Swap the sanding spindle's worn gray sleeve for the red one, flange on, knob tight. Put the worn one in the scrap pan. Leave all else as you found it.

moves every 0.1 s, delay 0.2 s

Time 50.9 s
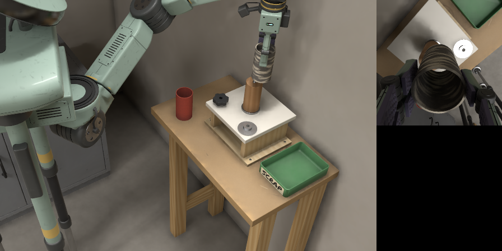C544 R553693519500600500480500402054e477673540

R526532455e526513482
R525535456e525515482
R523536459e524516482
R520543463e521519486
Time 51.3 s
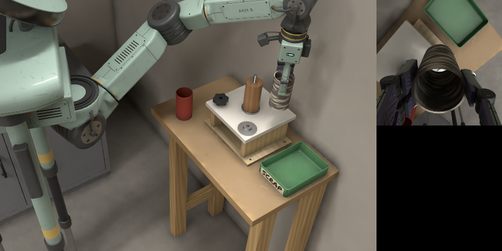C544 R565705499499600500480500402054e490678531

R516548472e515521494
R510551483e510524503
R504550492e505524509
R501540498e502519509
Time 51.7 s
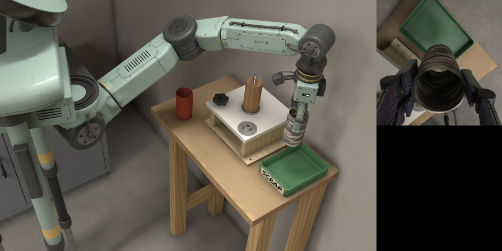C544 R573724485500600500480500402054e497687527

R500525500e500513507
R500513501e500507504
Re499500501
hold
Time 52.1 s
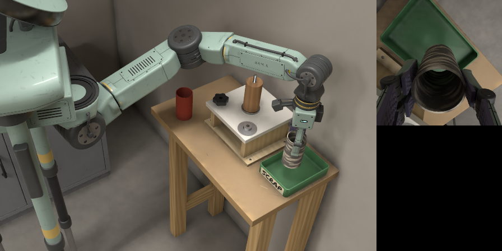C544 R574740484500600500480500402054e498694530

hold
hold
hold
R500513500
R500526500
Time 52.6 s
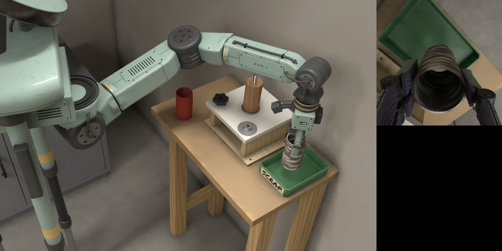C544 R574740484500600500480500402054e498693530

R500530500
R499526500
R499519500
R500511500
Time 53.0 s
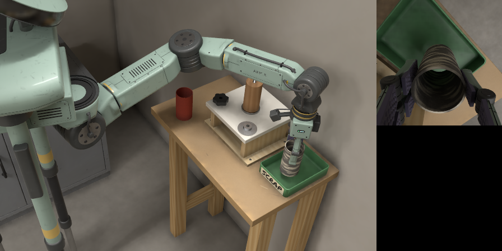C544 R574750484500600500480500402054e498699532

R500505500e500499500
hold
hold
R500502500500500500510
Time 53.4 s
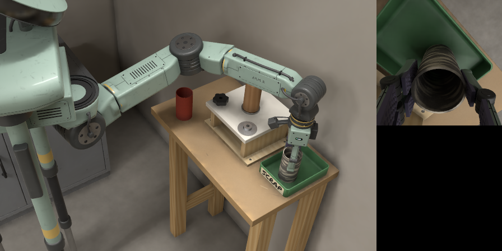C544 R574754484500600500480500402054e498700533

R500502500500500500508
hold
hold
R500498500500500500508
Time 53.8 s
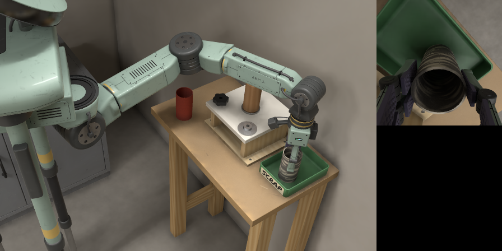C544 R574755484500600500480500402061e498700533

R500492500
R500485500
R500477500
R500472500
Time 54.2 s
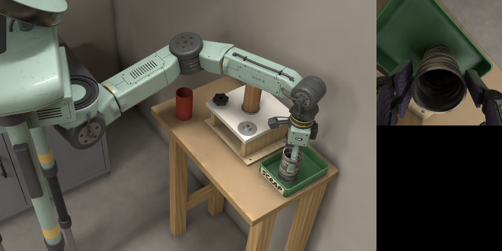C544 R574753484500600500480500402070e498699532

R496465502e496481497
R489462503500500500506e491478502
R476469507e483482514
R462482512e474488526
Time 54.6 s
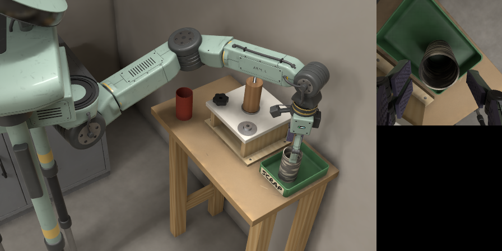C544 R572739484500600500480500402070e496692532

R451492515e466493534
R443497517e460496538
R442499519e457498536
R442500523e454500534
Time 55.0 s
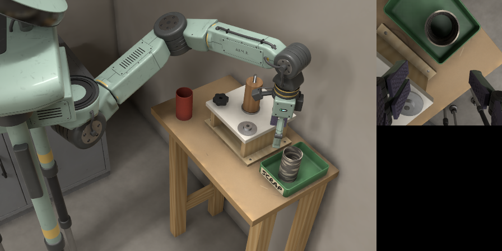C544 R551732490501600500480501402076e481688546

R445501528e451503532
R448501533e449506529
R453502538e447510526
R458503543e446513523
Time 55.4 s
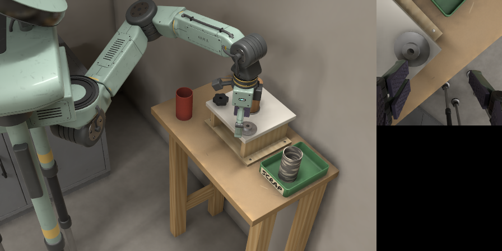C544 R530732500501600500480501402076e459688560

R463504548e445515519
R467505552e441503511
R471505554e443501506
R472505554e447499501
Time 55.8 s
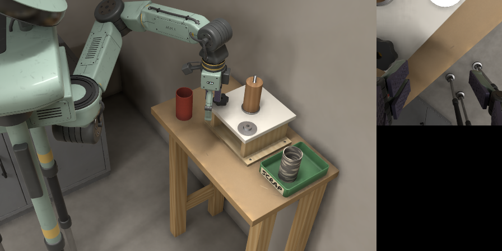C544 R510733522501600500480500402076e434693567

R474505553e450496497
R476504549e459502497
R482503537e473506498
R488503525
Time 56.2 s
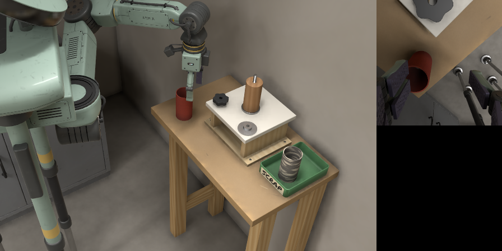C544 R498735545500600500480500402076e413693567

R495502512
hold
R500500500
hold
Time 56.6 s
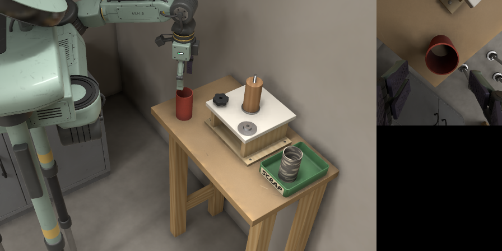C544 R495736552500600500480500402076e408695566

hold
hold
R503510497
R505520495
R504529495
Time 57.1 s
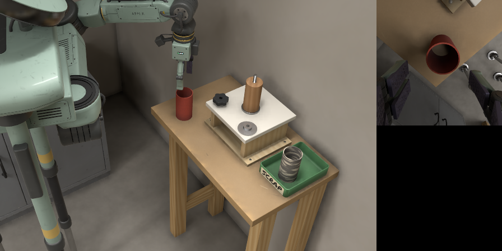C544 R495738551500600500480500402076e409696567

R502532496e501513503
R501528498
R500523500
R500515501
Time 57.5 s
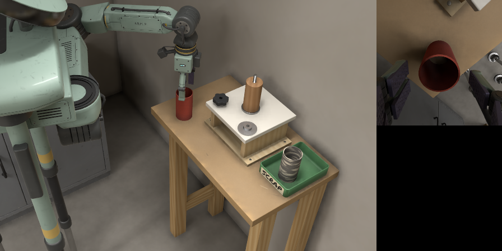C544 R497750549500600500480500402076e409701568

R500510500500500500476
R500505500
R500503500
hold
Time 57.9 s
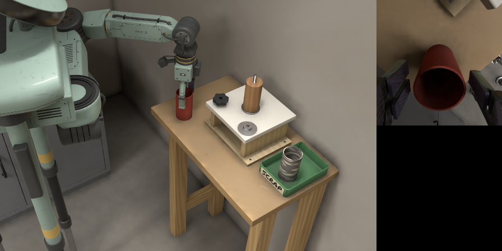C544 R497755550500600500480500402072e409704569

hold
hold
hold
R500486500
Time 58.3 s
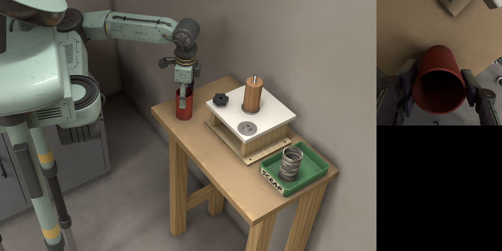C544 R497756550500600500480500402054e409704569

R500471500e500483497
R500455500e502475495
R501445500e504472494
R505439498e510472494
